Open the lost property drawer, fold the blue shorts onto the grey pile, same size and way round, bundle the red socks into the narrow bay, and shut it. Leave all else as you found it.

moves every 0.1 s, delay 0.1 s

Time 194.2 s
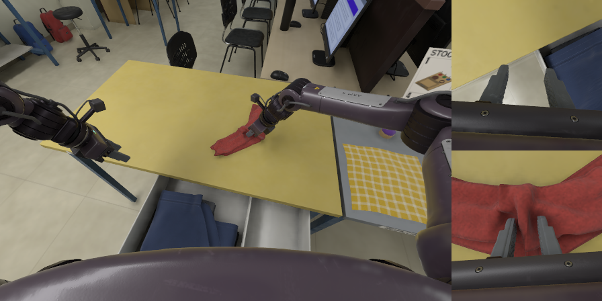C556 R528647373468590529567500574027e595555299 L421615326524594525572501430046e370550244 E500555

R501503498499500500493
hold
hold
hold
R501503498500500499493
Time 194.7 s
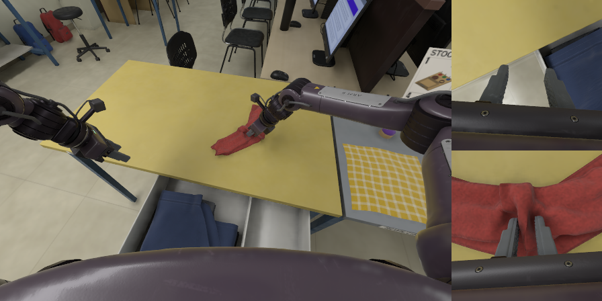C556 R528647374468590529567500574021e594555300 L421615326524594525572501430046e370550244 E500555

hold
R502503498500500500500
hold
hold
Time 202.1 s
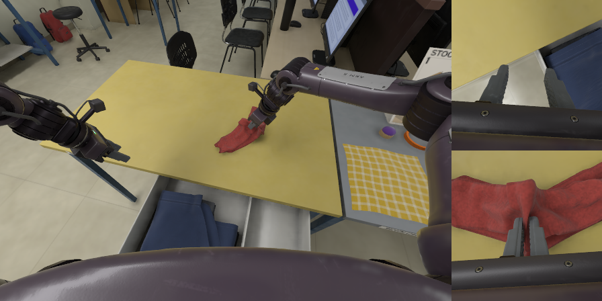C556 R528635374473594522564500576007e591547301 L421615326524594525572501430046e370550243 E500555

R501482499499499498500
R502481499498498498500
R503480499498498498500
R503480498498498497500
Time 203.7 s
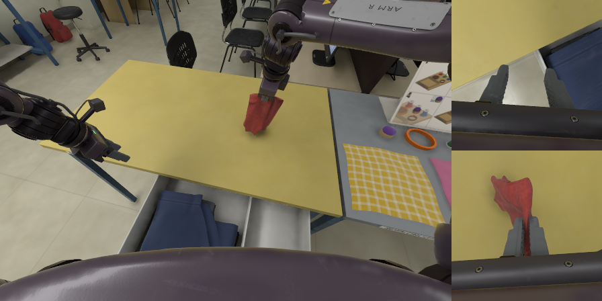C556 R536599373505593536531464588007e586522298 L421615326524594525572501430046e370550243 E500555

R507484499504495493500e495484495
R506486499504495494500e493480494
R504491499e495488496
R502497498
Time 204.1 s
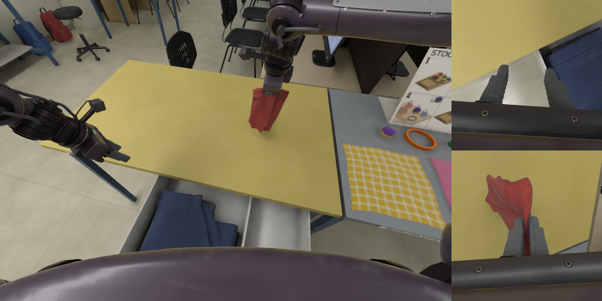C556 R538594374510591541523458588007e584516296 L421615326524594525572501430046e370550243 E500555

R502499499500500499500
hold
hold
hold
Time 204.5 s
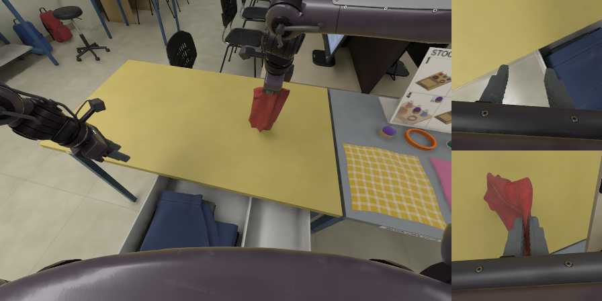C556 R538593373511591541522458588007e584516296 L421615326524594525572501430046e370550243 E500555

hold
R501500499
hold
hold
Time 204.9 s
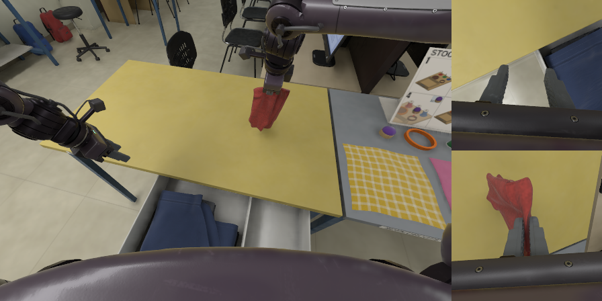C556 R538593374511591541522458588007e584516296 L421615326524594525572501430046e370550243 E500555

hold
hold
hold
hold
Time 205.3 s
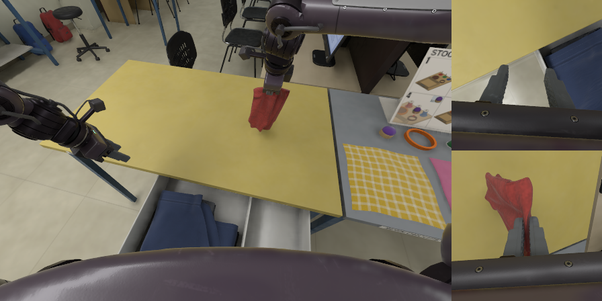C556 R538593374511591541522458588007e584516296 L421615326524594525572501430046e370550243 E500555

hold
hold
hold
hold
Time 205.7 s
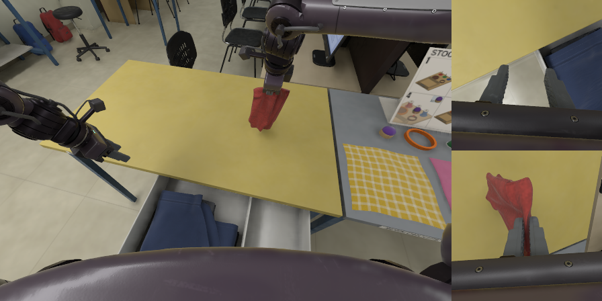C556 R538593374511591541522458588007e584516296 L421615326524594525572501430046e370550243 E500555

hold
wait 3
R503502504501500500500
R505505509502500500500
R506506512502500500500
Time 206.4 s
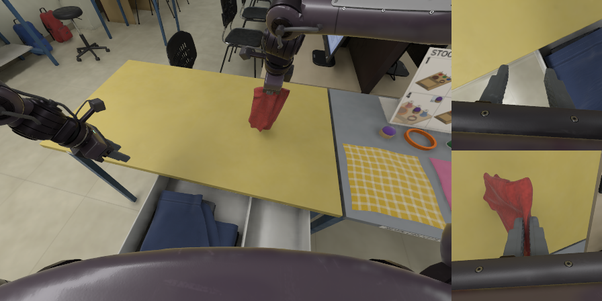C556 R539595376511590542523457587007e584517296 L421615326524594525572501430046e370550243 E500555

R506506512503500500500
R505506511
R505506511503499499500
R505507509503500499500
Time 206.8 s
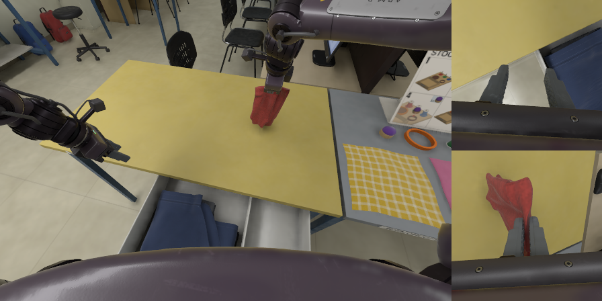C556 R541598382512589545522453586007e583519298 L421615326524594525572501430046e370550243 E500555

R504507507503500500500
R503507504503500500500
R503507499503500499500
R502507495503500499500
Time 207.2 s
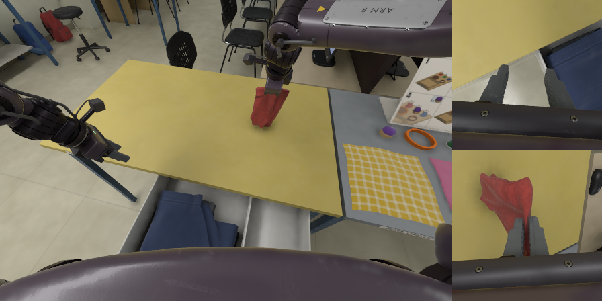C556 R542601384513587549522450584007e584521298 L421615326524594525572501430046e370550243 E500555

R500507491503500500500
R500508486503500500500
R499509482503500499500
R498510480
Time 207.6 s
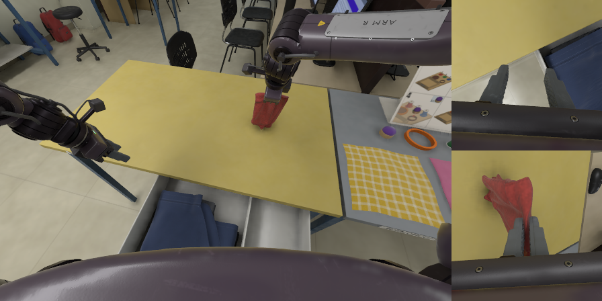C556 R542605378513584552521446581007e587522298 L421615326524594525572501430046e370550243 E500555

R497511478502500499500e503500499
R497513477503500499500e502500499
R497515476503500499500
R497516476502500500500
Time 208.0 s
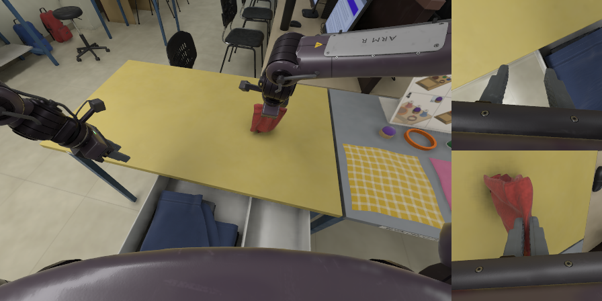C556 R540611369514582555521443579007e588523297 L421615326524594525572501430046e370550243 E500555

R497517477502500500500
R497519477503500499500
R497520476
R497519476502500499500
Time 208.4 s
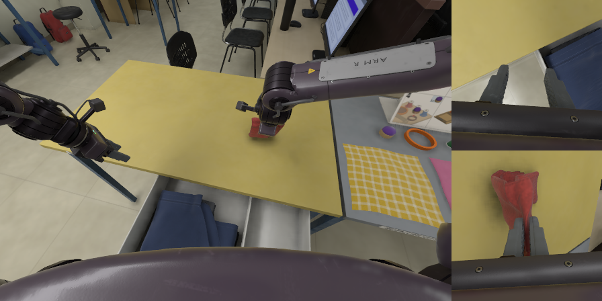C556 R538620359515580558520440578007e588526298 L421615326524594525572501430046e370550243 E500555

R497518477502500500500e492506506
R497518477502500500500
R497518477
R497517478
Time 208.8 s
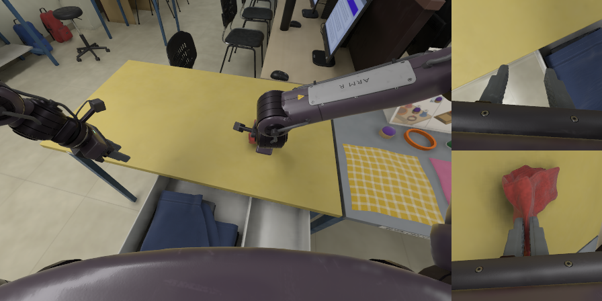C556 R536628349515578560520438576007e585529301 L421616326524594525572501430046e370550243 E500555

R498515479
R498514480501500500500
R497513481
R497511482501500499500
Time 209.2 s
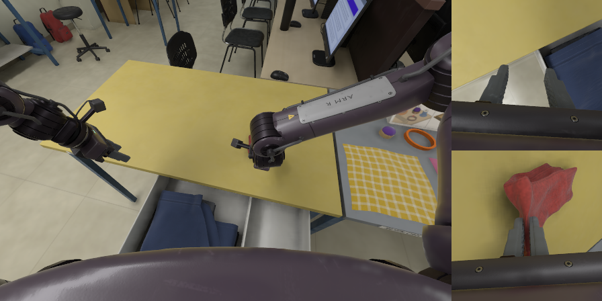C556 R535635340515578561520437575007e582534304 L421616326524594525572501430046e370550243 E500555

R498509484e486507506
R498508485502500500500e487506505
R498507486
R498507488502500499500
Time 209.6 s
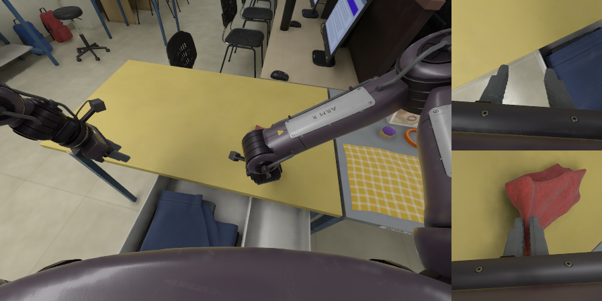C556 R533639334516577562520436574007e577537306 L421615326524594525572501430046e370550244 E500555

R498506489
R498505489502500500500
R498504490
R498504490501499500500e486503503
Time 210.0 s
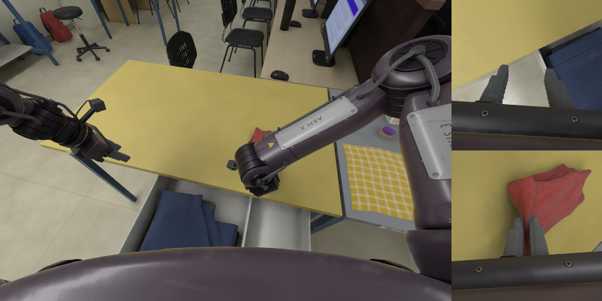C556 R532641330516575564519434573007e571540308 L421615326524594525572501430046e370550244 E500555

R499503492501500499500e486498502
R500501495501500500500e491498501
hold
hold
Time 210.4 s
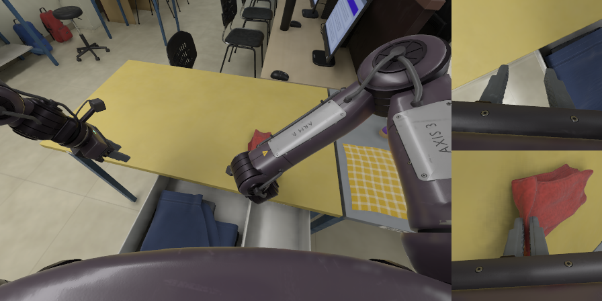C556 R532642328516574565519433572007e567540308 L421615326524594525572501430046e370550244 E500555

R501500499
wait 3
R500500499
hold
hold
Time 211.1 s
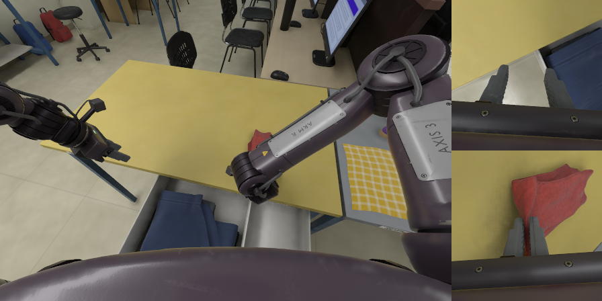C556 R532643328516574565519433572007e567540308 L421615326524594525572501430046e370550244 E500555

hold
R501497499500500500515
R501495499500500500529e495491499
R501495499
R500495499
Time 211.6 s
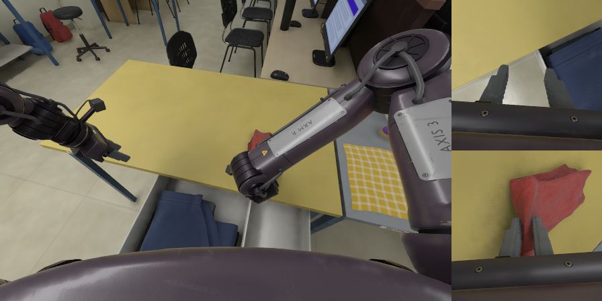C556 R532641328516574565519433572029e566537308 L421615326524594525572501430046e370550244 E500555

R501497499
R501499498500500500508
R499499493e491500501
R498498488e484497501
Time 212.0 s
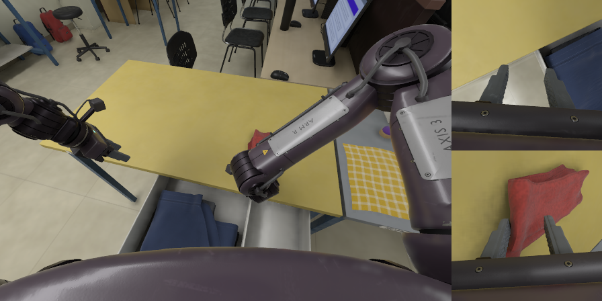C556 R531641327516574565519433572044e564537308 L421615326524594525572501430046e370550244 E500555

R497497485e477493499
R497496485e473489497
R497494485e474487496
R498492487e479484495
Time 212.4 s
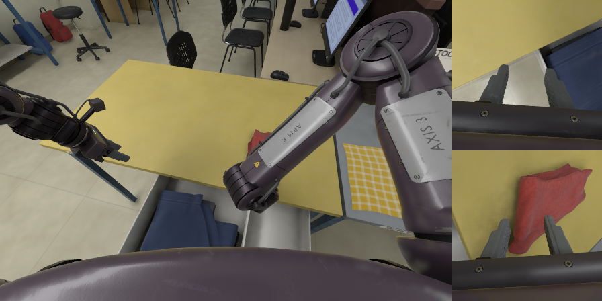C556 R530639320516574565518433572044e554532307 L421615326524594525572501430046e370550244 E500555

R499490490498500501500e492479494
R500487493494500501500e510477493
R502484498491501502500
R502483501489501503500
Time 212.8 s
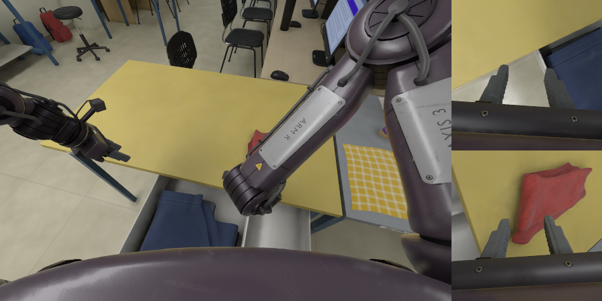C556 R529633318515580559520439577044e558522304 L422616326524594525572501430046e371550244 E500555

R502481503489500503500e551486489
R502480505489499503500e547491487
R502481506490500503500
R501483505492500502500
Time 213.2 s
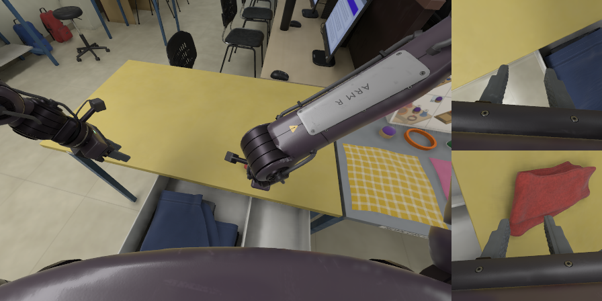C556 R530625320511589545522454586044e577516299 L421615326524594525572501430046e370550244 E500555

R501490502
R501497500499500501500
hold
hold
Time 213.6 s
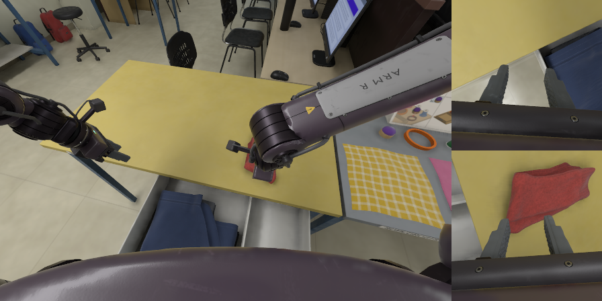C556 R530623321510591541523458588044e581515297 L421615326524594525572501430046e370550244 E500555

R501500499500500500500
hold
R501501502499500500503
R502503506497500501500
R504506510494500501506
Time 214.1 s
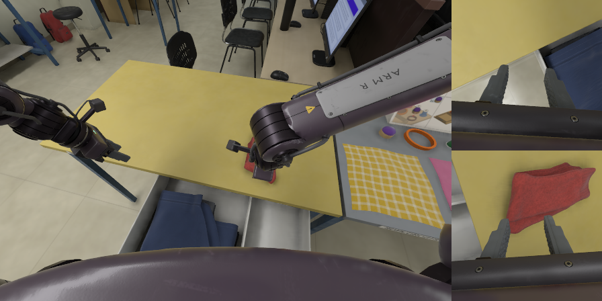C556 R530623322510591540523459588044e582516297 L421615326524594525572501430046e370550244 E500555

R505508513493500502500
R504509516492500502510
R504509517491500502500
R503509517491500503504
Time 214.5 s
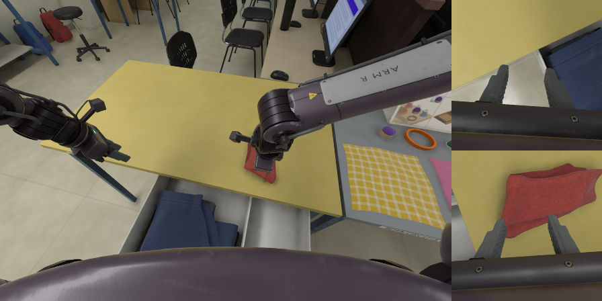C556 R531627329508595529524470592054e586520297 L421615326524594525572501430046e370550244 E500555

R504509518491500503500e505518505
R504510518491500502504e503519507
R504510518491500502500
R504509517491500502504
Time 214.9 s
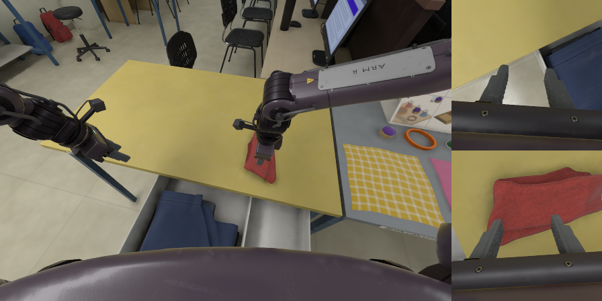C556 R532632337504599515524485596062e588527299 L421616326524594525572501430046e370550243 E500555

R504508515492500502500
R503507513493500502500
R503506512494500502500
R502503508496500502500
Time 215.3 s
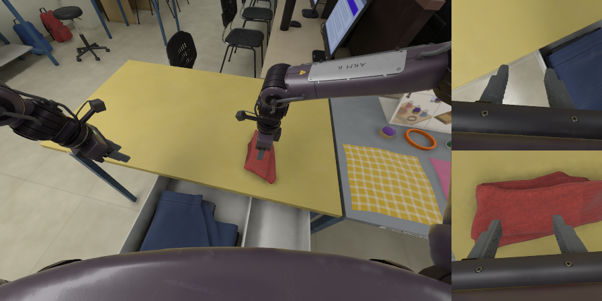C556 R534636344501600502525498597066e584531302 L421616326524594525572501430046e370550243 E500555

hold
R501500499500500500503
hold
hold
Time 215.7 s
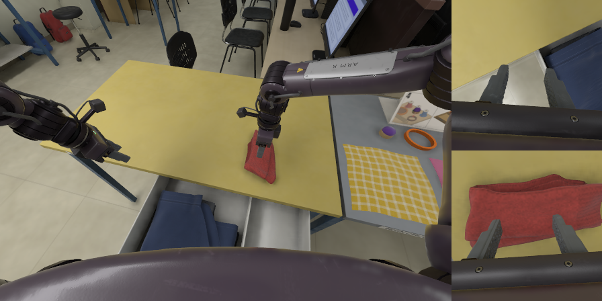C556 R534636345500600499524501597066e584531302 L421616326524594525572501430046e370550243 E500555

hold
hold
hold
hold
R501501499
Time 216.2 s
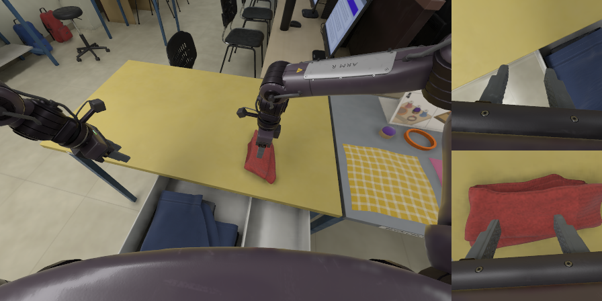C556 R534636345500600499525500597069e584531302 L421616326524594525572501430046e370550243 E500555

R502504500
R502507500
R502508500
R503508499
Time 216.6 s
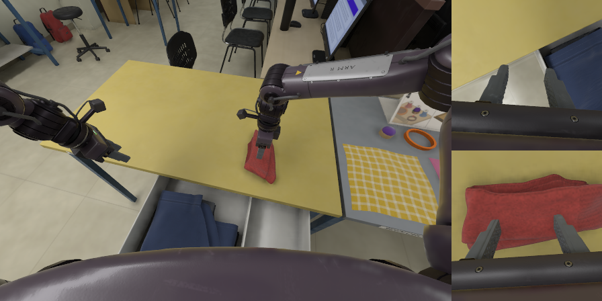C556 R534639346500600499525500597069e584533303 L421616326524594525572501430046e370550243 E500555

R503509499501501500500
R503509500
R503509500
R502508500e500511502
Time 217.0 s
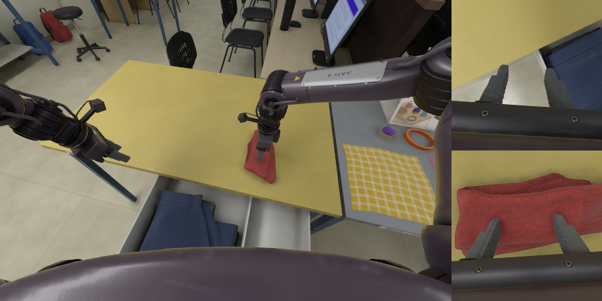C556 R535643346500600500526500597069e584535303 L421616326524594525572501430046e370550243 E500555

R502508500e500511502
R502506500500500500497e499509502
R502505499500500500496
R502503499500500500509
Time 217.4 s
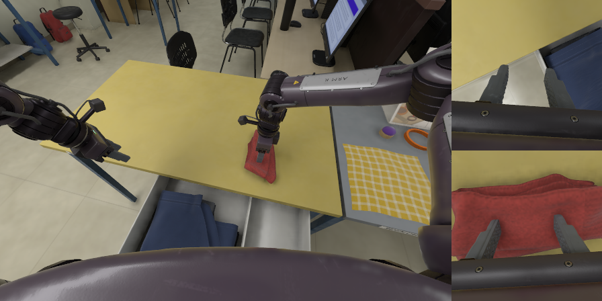C556 R536646346500600500525500597069e584539304 L421615326524594525572501430046e370550243 E500555

hold
hold
hold
hold
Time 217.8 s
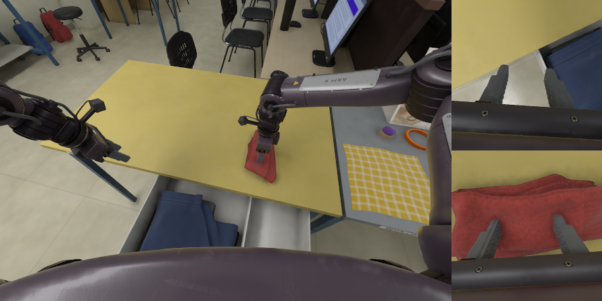C556 R536646347500600500525500597068e584539304 L421615326524594525572501430046e370550244 E500555

hold
R501502499500500500492
R501503499500500500490
R501503498500500500490
hold
R502503499500500500490
R502503499500500500493
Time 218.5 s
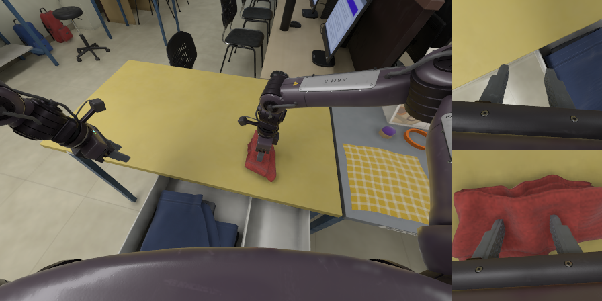C556 R536647347500600500525500597055e584539304 L421615326524594525572501430046e370550244 E500555

hold
R502502498500500500490
hold
R501503498
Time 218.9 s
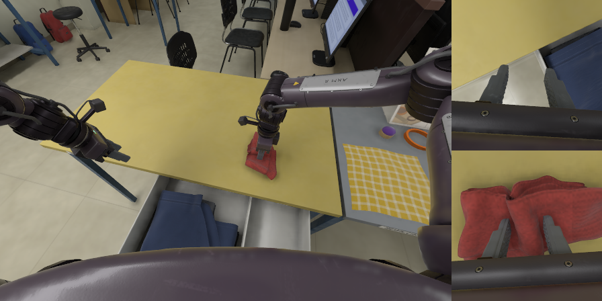C556 R536647347500600501525499597042e584539304 L421616326524594525572501430046e370550244 E500555

hold
hold
R502503498500500500492
hold
hold
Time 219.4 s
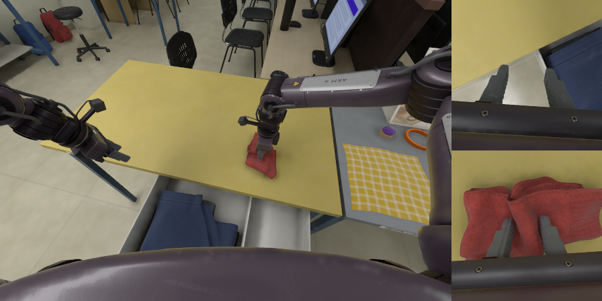C556 R536647347500600501525499597034e585539304 L421615326524594525572501430046e370550244 E500555

hold
R501503498499500500490
hold
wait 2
R502502498500500500492
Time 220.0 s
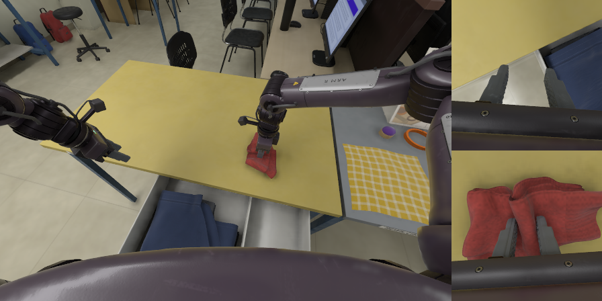C556 R536647347500600500525500597025e584539304 L421615326524594525572501430046e370550244 E500555

hold
hold
hold
R501503498500500500491
hold
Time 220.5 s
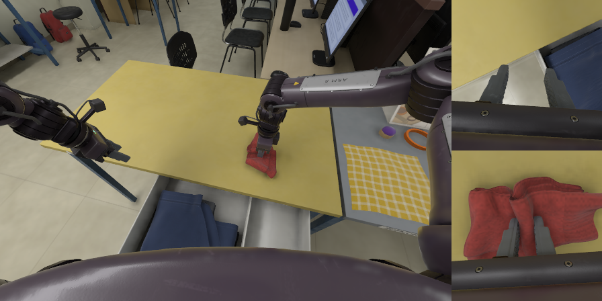C556 R536646347500600501525499597012e585539304 L421615326524594525572501430046e370550244 E500555

hold
hold
R502502498500500500494
R502502498500500500494
R501503498499500500495
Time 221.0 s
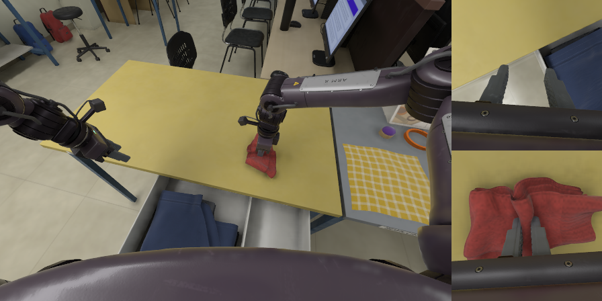C556 R536646347500600501526499597010e585539304 L421615326524594525572501430046e370550244 E500555

R501503498499500500495
R502502498500500500495
hold
hold
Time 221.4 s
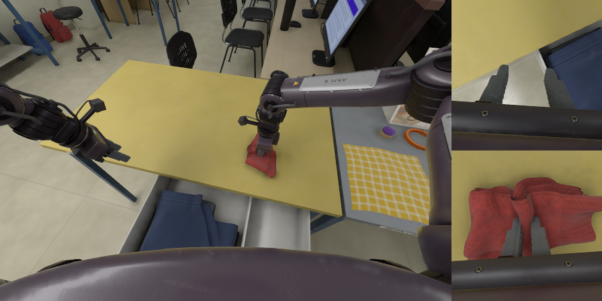C556 R536646347500600501526500597010e585539304 L421615326524594525572501430046e370550244 E500555

hold
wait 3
R501497498
R501492498501500499500
R502487498502500499500
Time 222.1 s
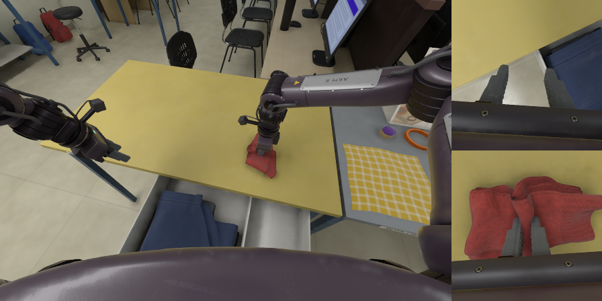C556 R536645346501600501526499597010e585538303 L421615326524594525572501430046e370550243 E500555

R501483499503499500500
R501480499503499500500
R501478498502500499500
R501478498502500499500e501486496
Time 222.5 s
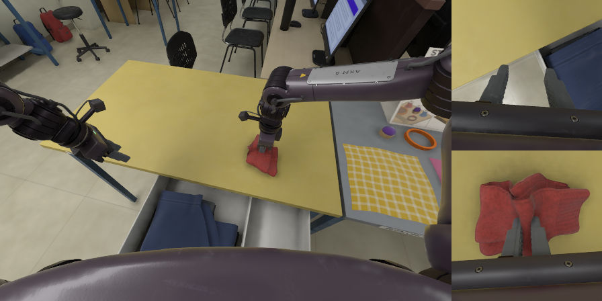C556 R536637346501600505525495597010e587534301 L421615326524594525572501430046e370550243 E500555

R501478499503500499500
R501477499503500499500
R501477498503500500500
R501478498503500500500
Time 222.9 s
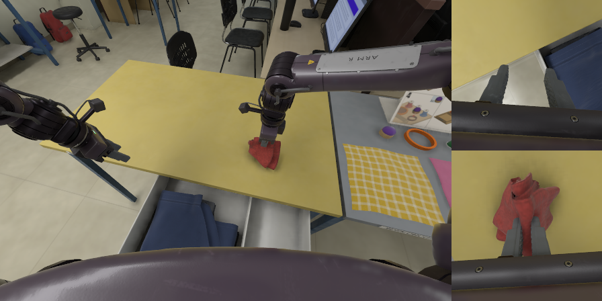C556 R536627346502600509525491596010e589528299 L421615326524594525572501430046e370550243 E500555

R501479499502500499500
R501480499502500499500
R501482499502500499500
R501484499502500500500
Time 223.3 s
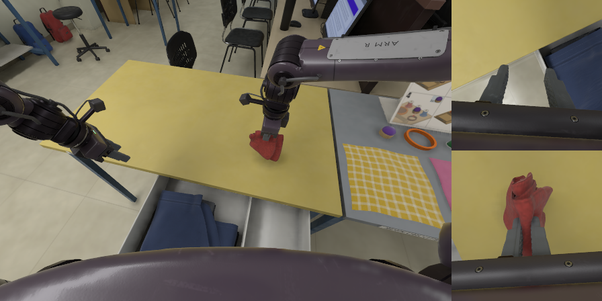C556 R536618346504599512525488596010e590524297 L421615326524594525572501430046e370550243 E500555

R501487499502500500500e500492497
R501493498
hold
hold
